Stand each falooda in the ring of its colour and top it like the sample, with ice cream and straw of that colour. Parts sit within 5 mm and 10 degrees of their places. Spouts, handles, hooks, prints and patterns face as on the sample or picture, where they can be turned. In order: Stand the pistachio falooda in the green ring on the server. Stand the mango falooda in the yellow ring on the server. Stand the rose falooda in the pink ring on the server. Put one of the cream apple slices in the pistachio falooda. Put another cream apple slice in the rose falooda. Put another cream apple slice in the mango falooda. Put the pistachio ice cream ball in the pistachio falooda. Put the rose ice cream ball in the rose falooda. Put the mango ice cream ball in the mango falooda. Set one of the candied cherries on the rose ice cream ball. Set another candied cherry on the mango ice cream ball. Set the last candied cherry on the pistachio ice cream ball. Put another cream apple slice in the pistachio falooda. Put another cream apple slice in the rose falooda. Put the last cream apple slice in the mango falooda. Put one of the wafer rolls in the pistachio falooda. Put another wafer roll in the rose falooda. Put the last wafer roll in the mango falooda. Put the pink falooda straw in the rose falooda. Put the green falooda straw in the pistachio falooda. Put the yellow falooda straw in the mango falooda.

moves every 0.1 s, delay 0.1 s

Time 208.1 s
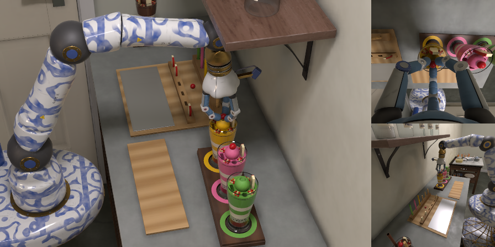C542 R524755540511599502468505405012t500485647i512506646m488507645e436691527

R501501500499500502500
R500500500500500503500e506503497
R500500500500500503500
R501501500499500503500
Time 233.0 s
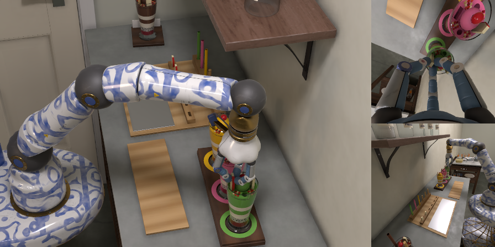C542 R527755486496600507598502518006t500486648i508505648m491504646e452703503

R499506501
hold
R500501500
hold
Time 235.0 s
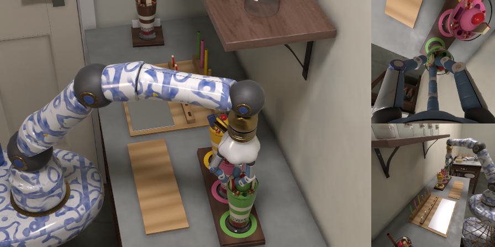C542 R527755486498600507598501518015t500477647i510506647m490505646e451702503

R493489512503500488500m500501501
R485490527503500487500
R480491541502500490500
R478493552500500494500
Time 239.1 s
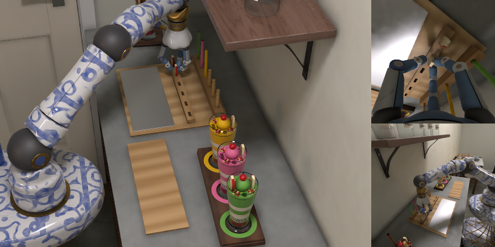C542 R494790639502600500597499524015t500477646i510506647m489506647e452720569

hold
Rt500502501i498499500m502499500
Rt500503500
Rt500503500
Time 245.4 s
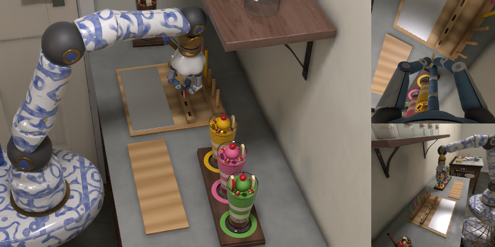C542 R500761576496598521598500521006t500487647i509505647m492506646e431689523

R513485441505501502500
R518488442505501502500
R522490442505501502500
R524492444505501502500
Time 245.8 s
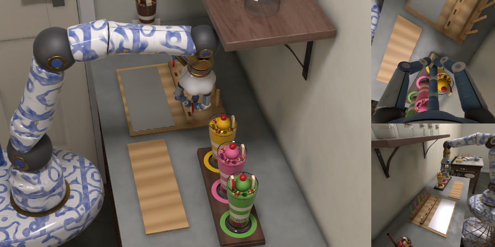C542 R506753547493595530598501519006t500487647i509505647m492506646e430689516

R524493446504500502500
R524495451502500501500e527517475
R523496455
R521497461498501499500
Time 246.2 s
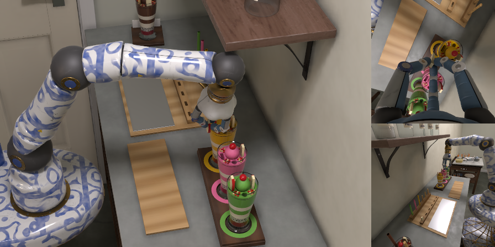C542 R516750524491593536598503519006t500487647i509505647m492506646e441695506

R518500470495501499500
R511503483493500499500
R505505494492500498500
R501504500494500498500
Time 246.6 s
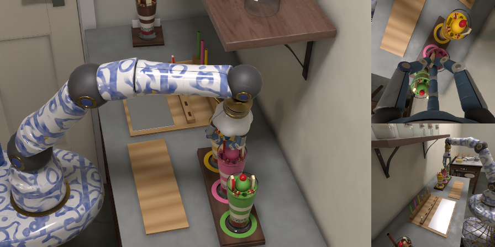C542 R524750510492595530598503518006t500487647i509505647m492506646e449701501

R499502501496500499500
hold
hold
hold
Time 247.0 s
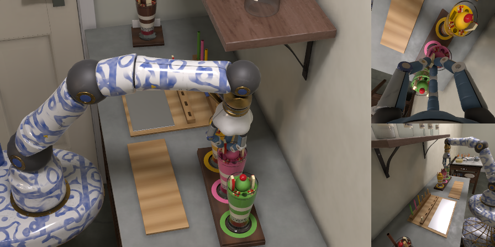C542 R524751510493597524598502518006t500487647i509505647m492506646e447699503

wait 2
R500501501499501502500
R499502501497502503500
R499503502495501502500
R499503502494501501500
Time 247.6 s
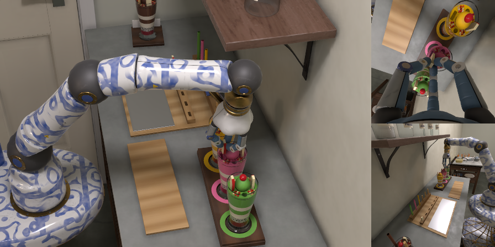C542 R524751510491597522599505516006t500487647i509505647m492506646e448700504

R500503503494501500500
R500503503494500499500
R499501502496500499500
R499501501497500499500
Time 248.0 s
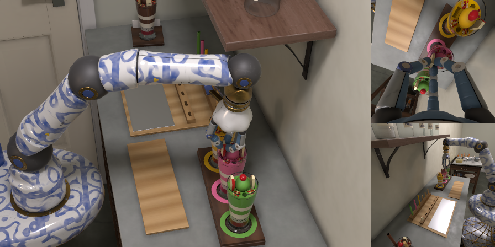C542 R523753511492599514599506515006t500487647i509505647m492506646e448699506

hold
R500500501500500500500
hold
hold
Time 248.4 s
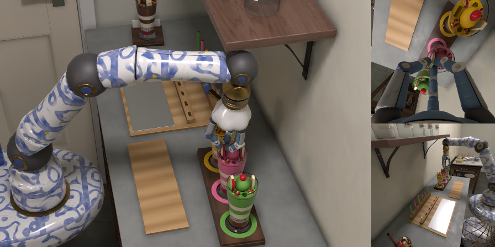C542 R523753511492599511599506515006t500487647i509505647m492506646e447698507

hold
R499501500
R499503500
R500505500
R500505500
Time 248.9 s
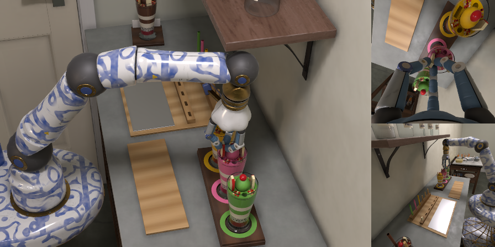C542 R523754511492599511599506515006t500487647i509505647m492506646e447698507

R500503500
hold
hold
R500500500
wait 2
R500500500498500500500
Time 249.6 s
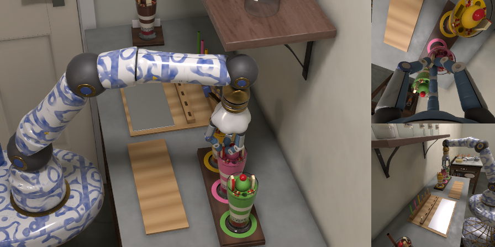C542 R523755511492599511599506515006t500487647i509505647m492506646e447698507

R500501501497500499500
R500501502496500499500
R499501502496500499500
R500501502497500499500
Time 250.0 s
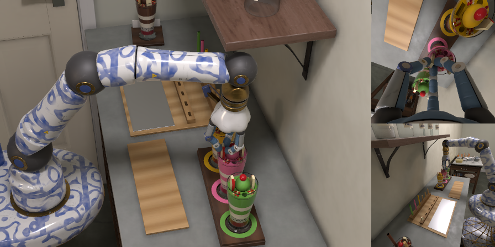C542 R523756511493599508599506515006t500487647i509505647m492506646e446697508

R500501501497500499500
R499501501496500500500
R499501502496500500500
R500501502496500499500
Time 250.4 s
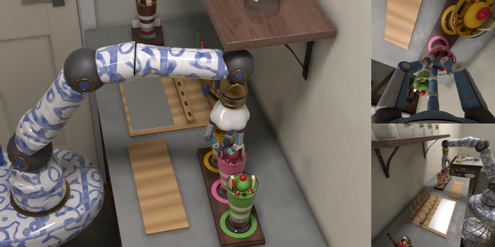C542 R523756512494600502599506514006t500487647i509505646m492506647e445697510

R500500501497500499500
hold
hold
hold
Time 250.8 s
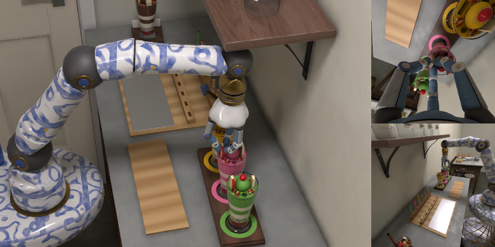C542 R523756512495600498599505514006t500487647i509505646m492505647e445696511

Rt500497500i499500500m498501500
Ri499500500
Ri501500500
Rt500497500
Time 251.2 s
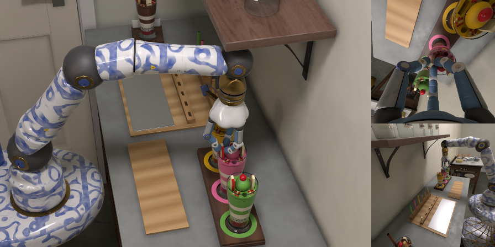C542 R523756512495600498599505514009t500484648i509505647m491506646e445696511

Ri501500500
Rt500497499
Rt500497499i500501500
hold
